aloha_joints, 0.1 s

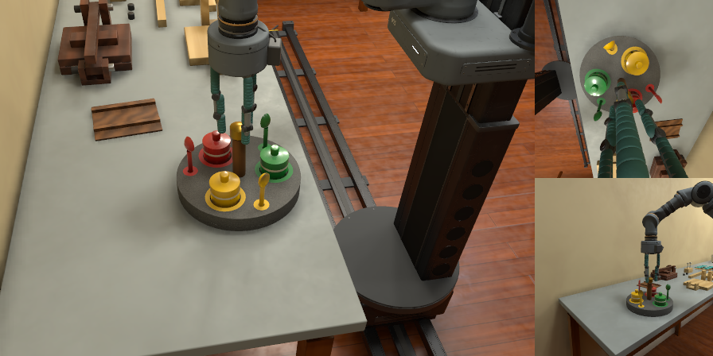R joints -6 -29 38 86 -18 65 -118, 560 253 1033, 0 0 -100, 71 70 0, 48. Torso joints 849. Base. Camera 677 1046 1647, -16 -72 -68, -98 19 3
[-0.098, -0.507, 0.666, 1.501, -0.311, 1.142, -2.058, 0.37, 0.849, 0.000, 0.000, 0.000]

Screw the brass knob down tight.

[-0.082, -0.531, 0.672, 1.489, -0.314, 1.149, -2.287, 0.32, 0.849, 0.000, 0.000, 0.000]
